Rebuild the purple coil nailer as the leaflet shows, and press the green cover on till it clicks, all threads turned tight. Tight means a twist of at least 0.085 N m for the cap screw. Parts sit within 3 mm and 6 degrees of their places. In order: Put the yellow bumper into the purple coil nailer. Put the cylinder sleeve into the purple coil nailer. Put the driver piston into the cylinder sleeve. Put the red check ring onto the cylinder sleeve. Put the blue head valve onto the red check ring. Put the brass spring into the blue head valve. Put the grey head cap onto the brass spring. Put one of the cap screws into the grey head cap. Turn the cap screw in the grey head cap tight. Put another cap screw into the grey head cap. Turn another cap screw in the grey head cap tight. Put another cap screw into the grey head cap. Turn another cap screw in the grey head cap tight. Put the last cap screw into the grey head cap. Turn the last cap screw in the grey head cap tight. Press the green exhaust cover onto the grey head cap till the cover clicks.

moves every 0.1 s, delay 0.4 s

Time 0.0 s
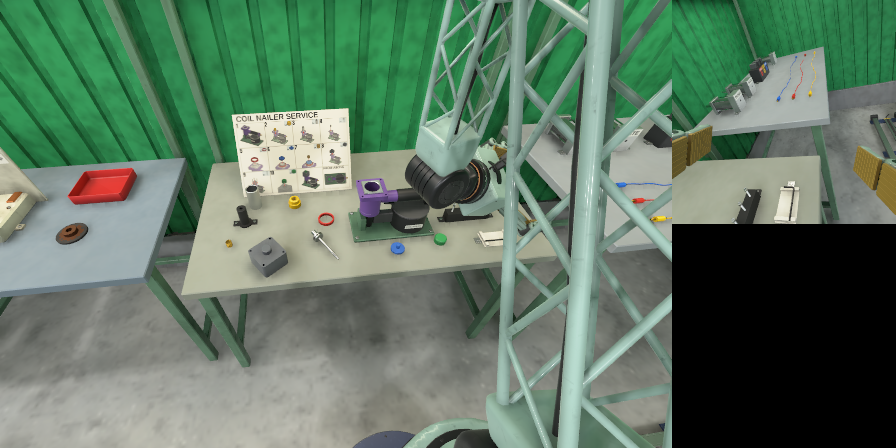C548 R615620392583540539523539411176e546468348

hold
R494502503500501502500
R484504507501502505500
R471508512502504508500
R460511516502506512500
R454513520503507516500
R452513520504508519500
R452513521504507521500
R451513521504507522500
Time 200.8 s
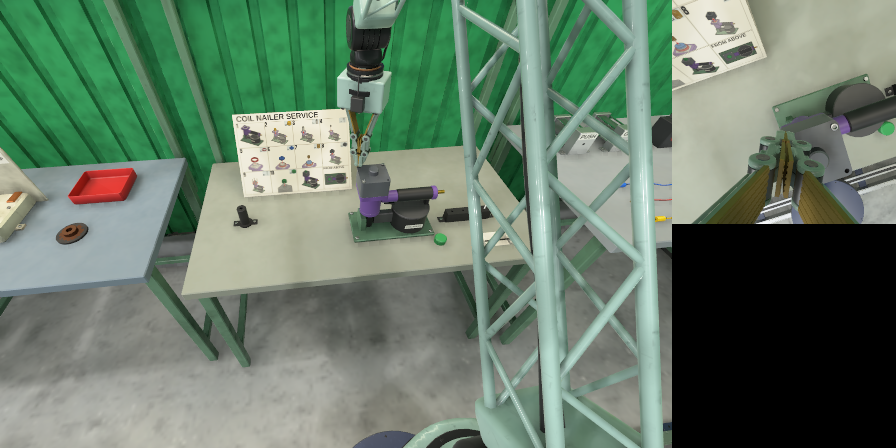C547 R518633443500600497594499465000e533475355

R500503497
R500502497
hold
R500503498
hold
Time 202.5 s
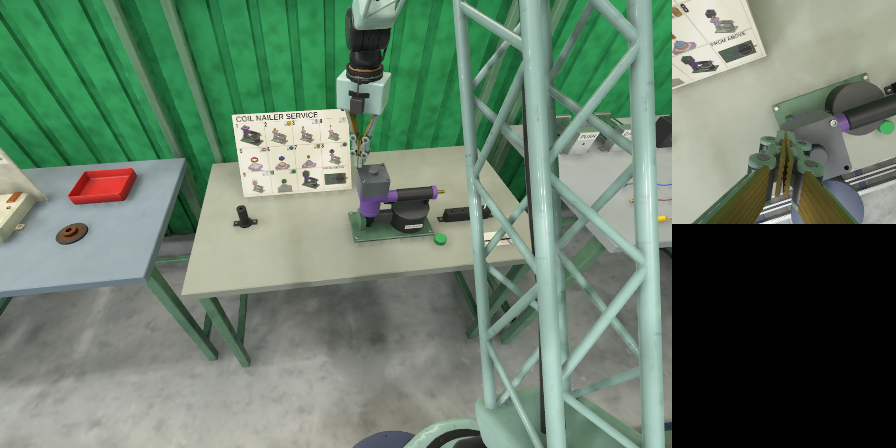C547 R517633442501600498594499465000e532474353

R500503501500498500500
R501503502500496501500
R501503503
R500503502500501500500
R500503501500503499500
R501503501500503499500
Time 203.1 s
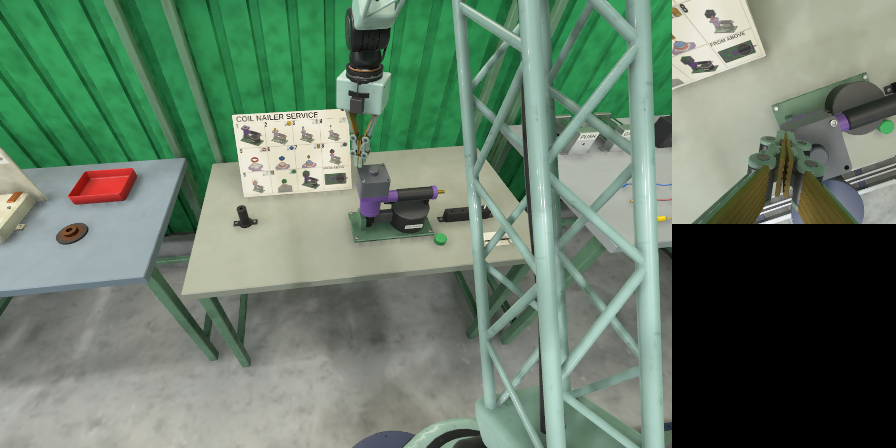C547 R518633442500600497594499466000e532474354

R501503500500500500500
R501503500500497500500
R501503500500497500500
R502502500500500500500
R501502499500503500500
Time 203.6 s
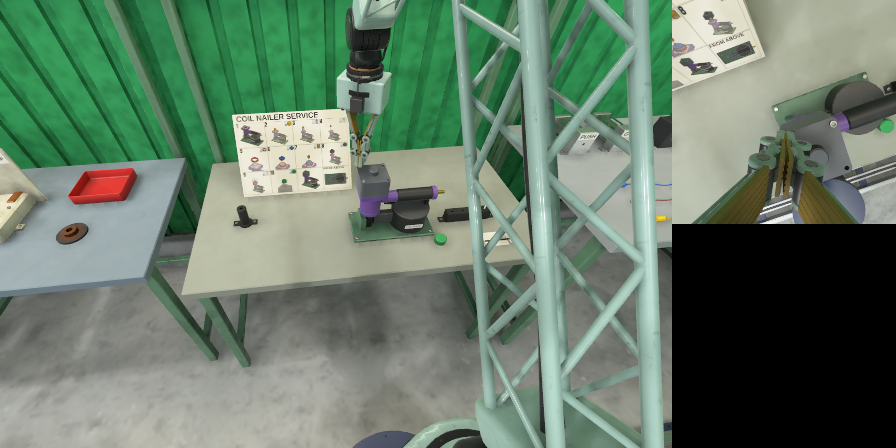C547 R518633442501600497593498464000e532475354

R501503499500503500500
R500503499500500500500
R500503498500497500500
R499503498499497500500
R498503498499499499500
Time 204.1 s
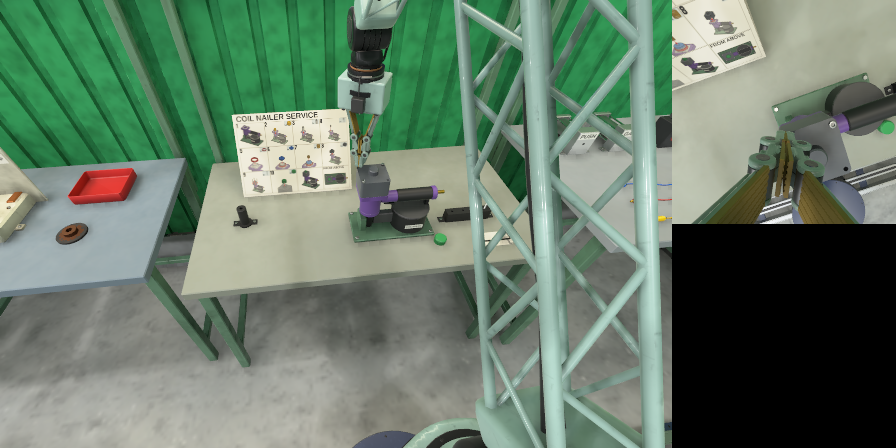C548 R518633442500600498593499464000e533474354

R498503499499502499500
R498503499500503500500
R499503500
R499503501500498501500
R499503501500496501500
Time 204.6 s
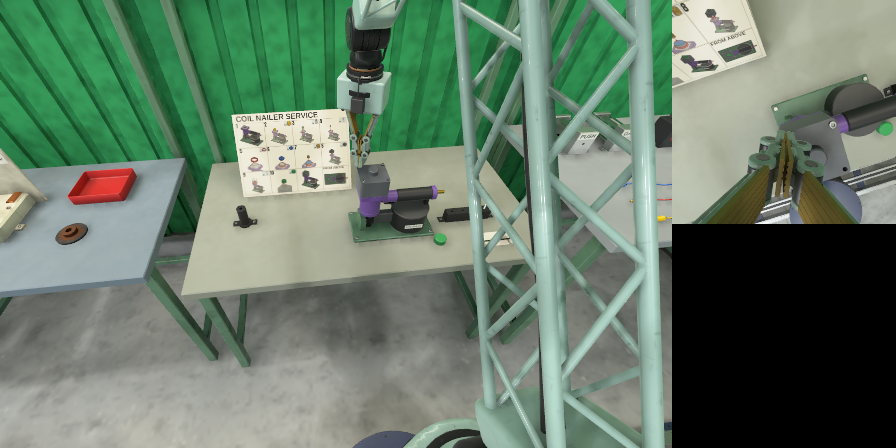C548 R518633442501600497594498466000e532474354

R500503502
R501503502500502500500
R501503503500504500500
R501503502
R502503501500499500500
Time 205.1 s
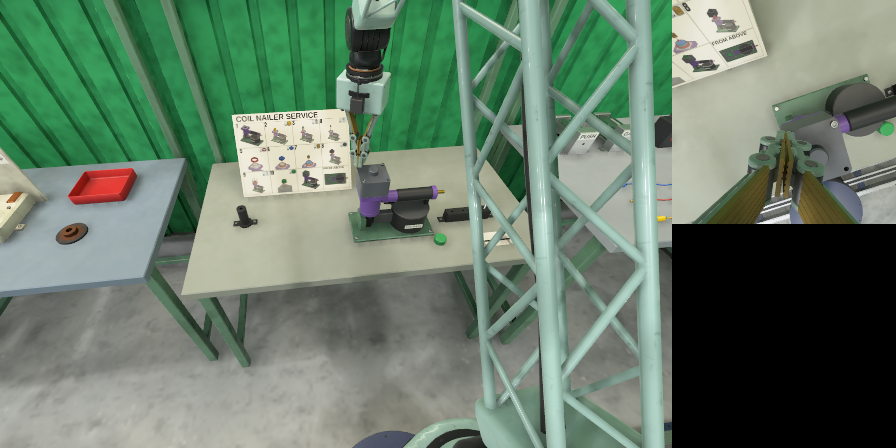C547 R517633442501600498594499467000e532474354

R503502500500496500500
hold
R502503499500500500500
R501503498500503500500
R500502497500504499500
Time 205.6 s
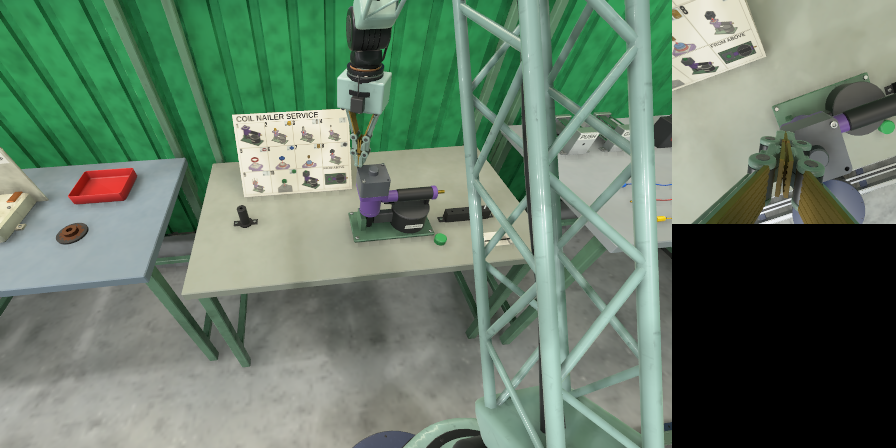C548 R518633442500600497594499466000e533474354

R499503497500501499500
R499503498500498500500
R498503498499496500500
R497503498499497500500
hold
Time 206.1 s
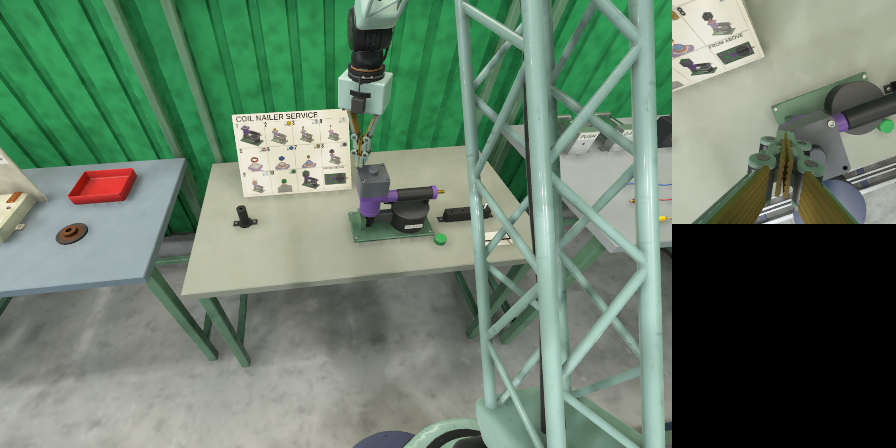C548 R518633442500600498593499463000e533474354

hold
hold
hold
R498503500500502500500
R498503501500504500500
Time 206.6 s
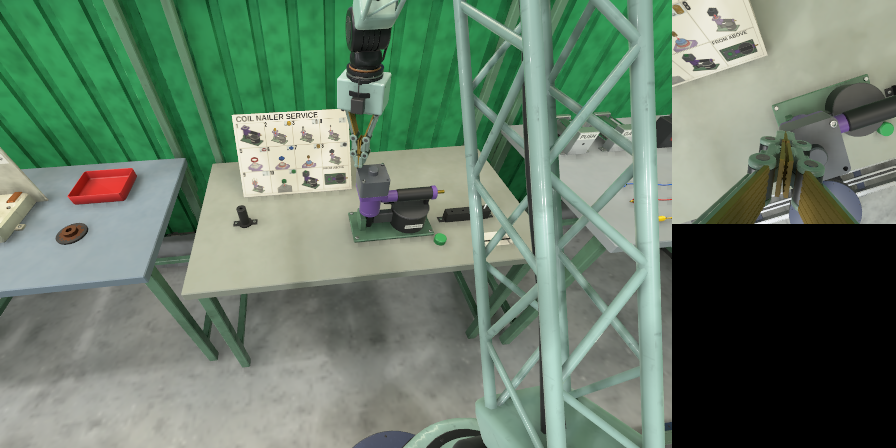C548 R517633441501600498594499467000e532474353

hold
R499503502499499501500
R499503503499497501500
R500503503500497500500
R501503503501499500500
R502503503501502500500
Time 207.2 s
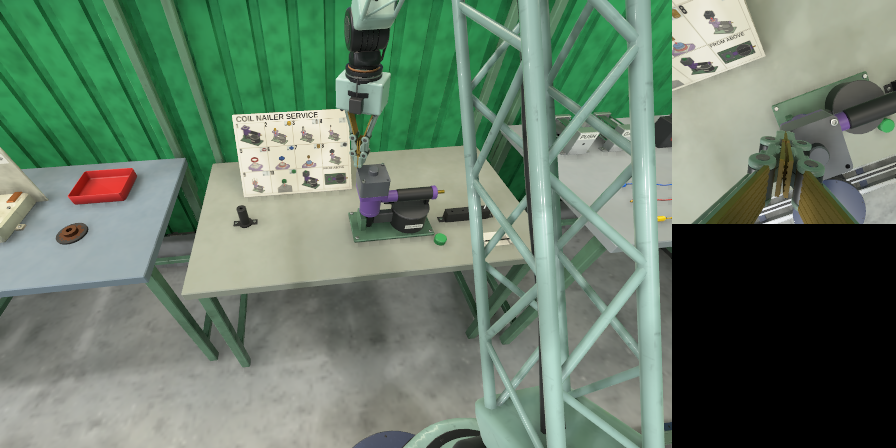C547 R517633442501600498593498464000e532474353

R502502503500503500500
R502502502500502500500
R502503502500500500500
R501502501501499500500
R501502501
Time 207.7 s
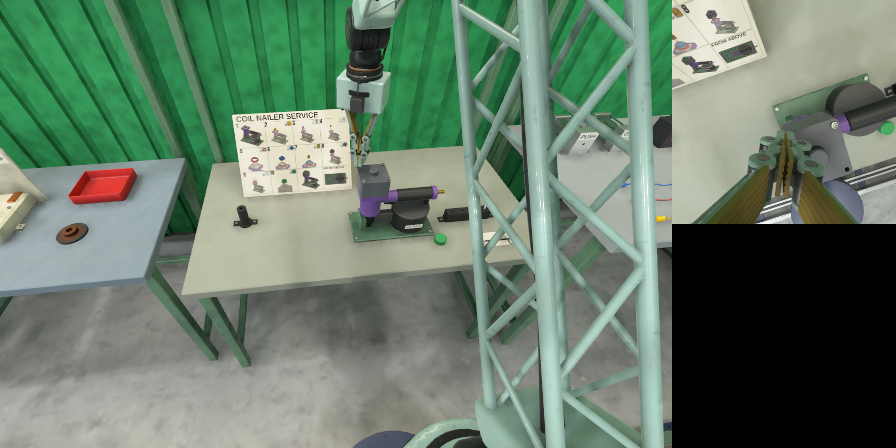C547 R517633443501600497593498464000e532475354

R501502501500499500500
R501503500500497500500
R501503499500498500500
R502502499500501499500
R502502498500504499500
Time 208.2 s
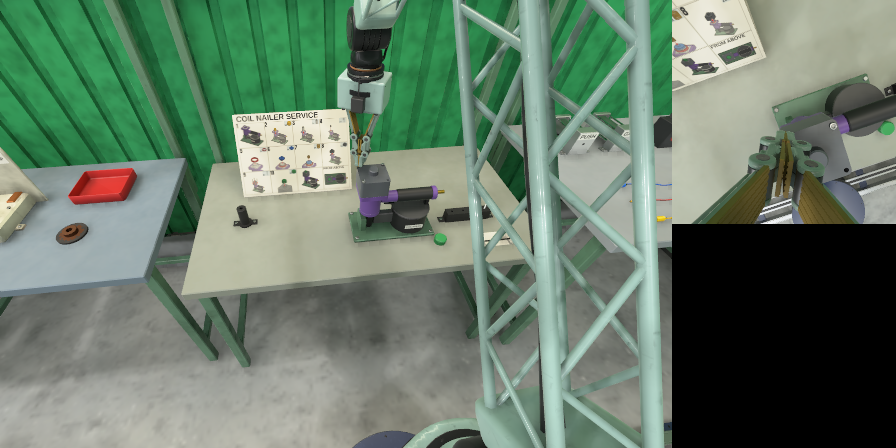C547 R518633443500600497594499465000e533475354

R501502497
hold
R500503499
hold
hold
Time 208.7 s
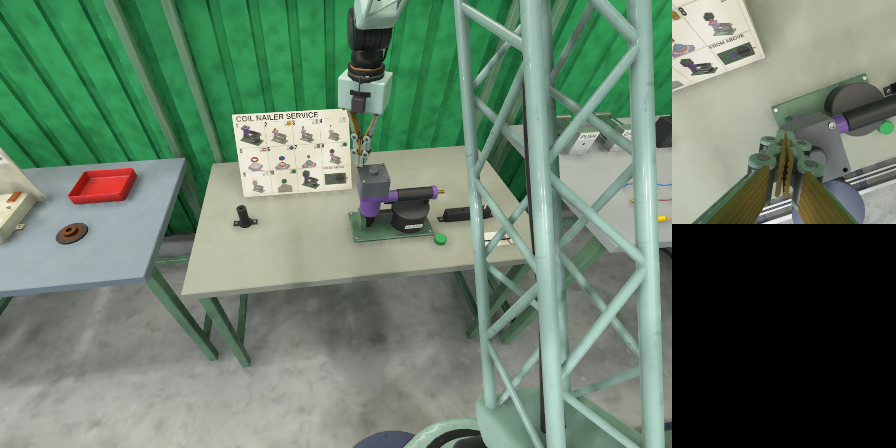C547 R518633442501600498593499464000e533474354

R500500499499499500500
R500497499499498500518
R499495499500499500500
R499494500501500501500
R499496500502500501500
R499498500
hold
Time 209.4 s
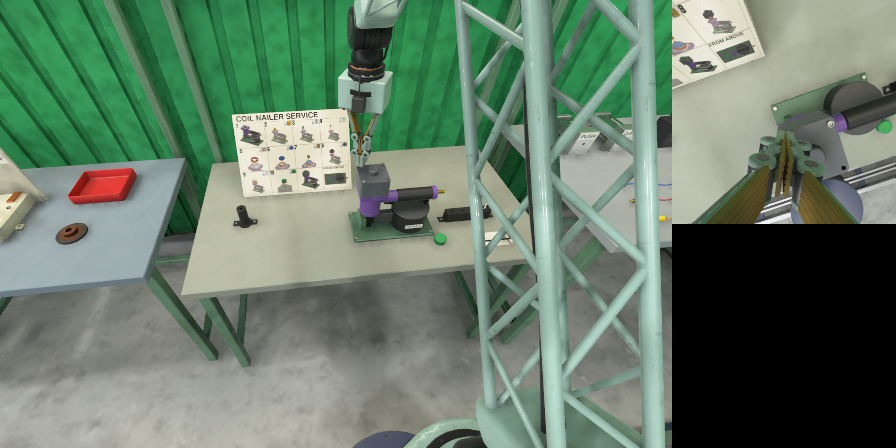C548 R518632442501600497594499465004e533474353

hold
hold
hold
R500501500500506500500
R500501500500513500500
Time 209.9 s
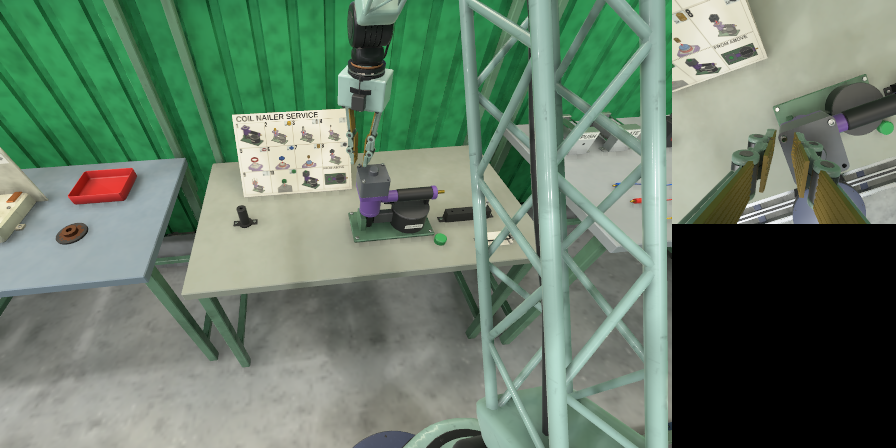C548 R518631442500600499594500465024e533472352

R500502500501521500500
R500502501501527500500
R500502501500529500500
R500503501500530499500
R500503500500526499500
R500502500500520500500
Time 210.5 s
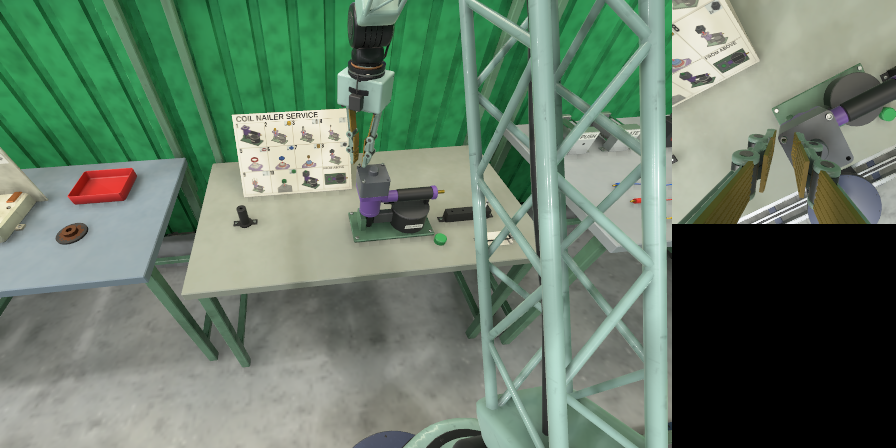C548 R518632442500600500583500444024e533472352

R501504500500512500500
R500506500500505500476
hold
hold
hold
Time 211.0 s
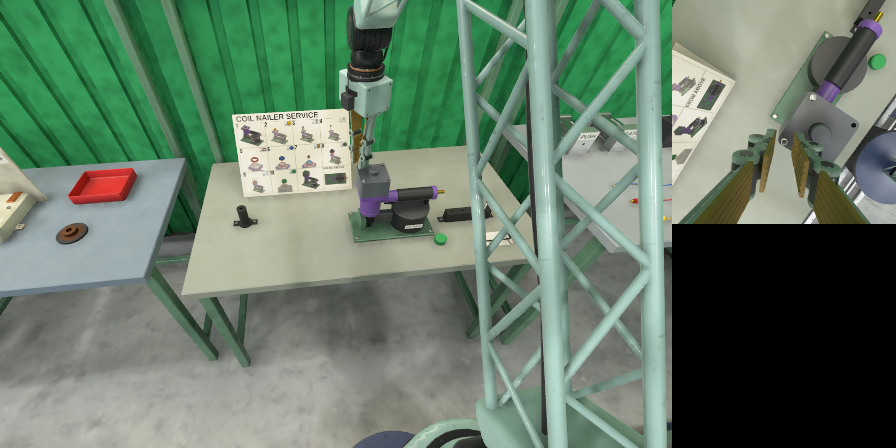C548 R518633442500600500548500412024e533473353

hold
hold
hold
hold
R500501500
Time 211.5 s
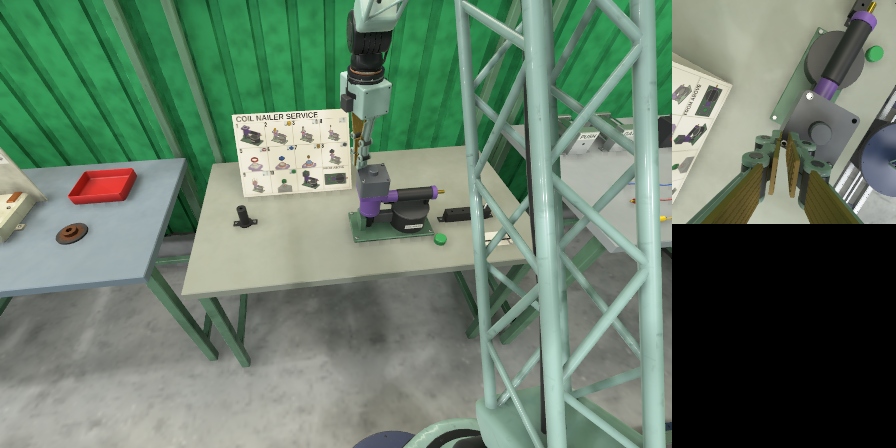C548 R518634442500600500546500411008e532474353

R500501500501503500500
R500501500500518500500
R500501500500533500500
R500501501500540500500
R500501500500541500500
R500501501500541500500
R500501500500541500500
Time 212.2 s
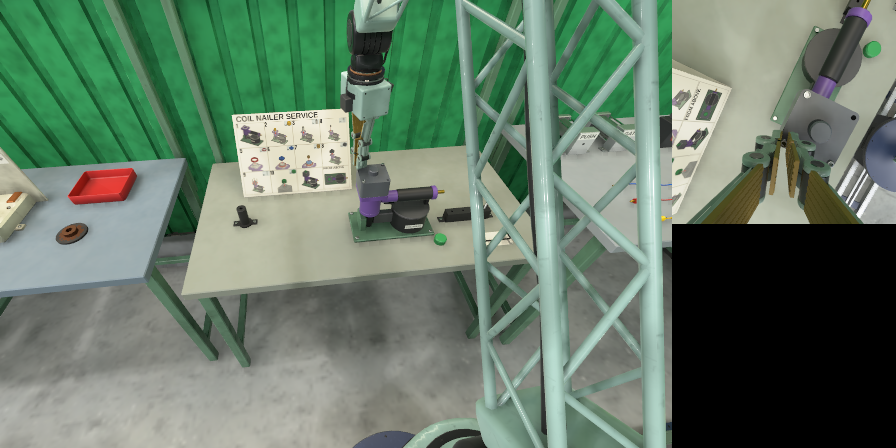C548 R518634442500600500529500404007e532473353

R500501500501541500500
R500501501500541500500
R500501501500541500500
R500501501500541500500
R500501501501541500500
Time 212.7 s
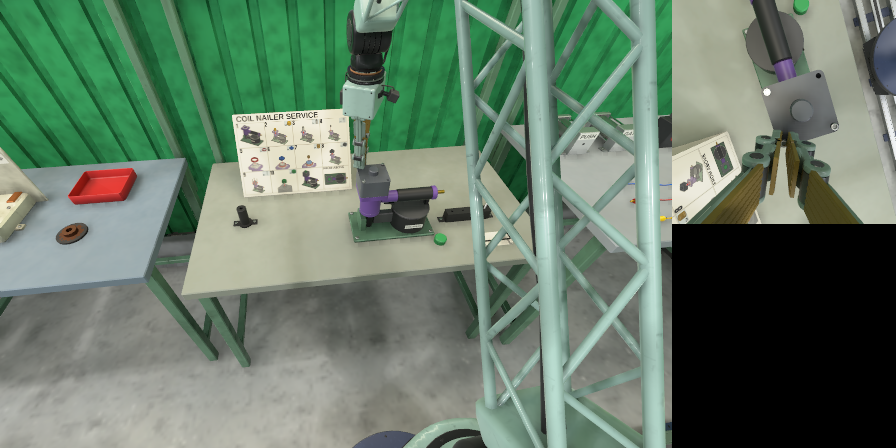C547 R518634442500600500460500408007e532474353

R500501501501540500500
R500501501500541500500
R500501501500541500500
R500501501501541500500
R500501501501541500500
